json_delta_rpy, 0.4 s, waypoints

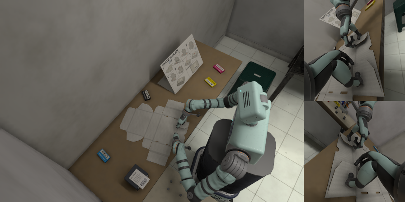R 397 -60 11, 5 11 -99, 45 89 13, 16, tips 15 20 91, 14 61 92, 5 37 63. L 394 59 10, 6 -11 -99, -49 86 -12, 15, tips 14 -21 91, 14 -60 92, 5 -37 63. Base. Camera 260 633 1542, 24 -46 -86, -93 -36 -6

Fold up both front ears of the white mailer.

{"right": {"position": {"x": 0.2, "y": -2.0, "z": -3.4}, "rotation": {"roll": 0.0, "pitch": -0.1, "yaw": -0.1}, "grip": 0.12, "thumb": {"thumb_x": -0.2, "thumb_y": 5.3, "thumb_z": -1.9}, "index": {"index_x": 0.3, "index_y": -6.0, "index_z": -2.5}, "middle": {"middle_x": 0.0, "middle_y": 0.0, "middle_z": -2.0}}, "left": {"position": {"x": 0.2, "y": 1.4, "z": -3.3}, "rotation": {"roll": 0.1, "pitch": 0.0, "yaw": 0.0}, "grip": 0.12, "thumb": {"thumb_x": -0.1, "thumb_y": -4.6, "thumb_z": -1.8}, "index": {"index_x": 0.9, "index_y": 5.0, "index_z": -2.4}, "middle": {"middle_x": 0.0, "middle_y": 0.0, "middle_z": -2.0}}}
